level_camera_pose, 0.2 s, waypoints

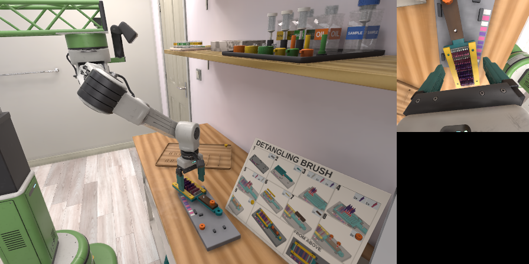R -49 543 768, 0 100 0, -78 0 -62, 91. Base. Camera 620, -1 38 92, 100 4 0
R488636442500600500422500438091 B500500500

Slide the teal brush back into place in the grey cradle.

R488638443500600500423500437091
